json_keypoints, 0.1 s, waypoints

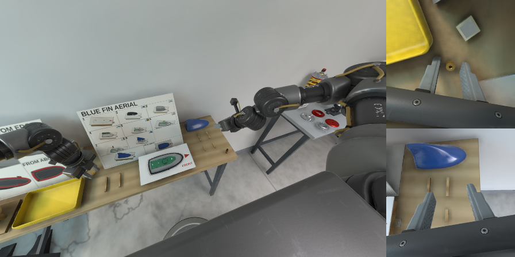R 512 -308 146, 65 14 -74, 21 -98 0, 50. L 523 352 14, 0 0 -100, 87 -48 0, 32. Base. Camera 124 -25 629, 63 -22 -75, -32 -95 0
{"right": {"points": [433.4, -325.0, 234.9, 504.3, -273.4, 145.7, 519.1, -341.8, 145.5]}, "left": {"points": [523.7, 352.1, 133.5, 546.0, 339.8, 13.4, 500.9, 364.8, 13.6]}, "base": [0.0, 0.0, 0.000]}

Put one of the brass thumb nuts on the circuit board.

{"right": {"points": [433.3, -325.3, 234.8, 504.2, -273.8, 145.7, 519.1, -342.2, 145.4]}, "left": {"points": [524.1, 352.4, 133.9, 538.0, 344.6, 13.9, 509.8, 360.5, 13.9]}, "base": [0.1, 0.0, 0.000]}
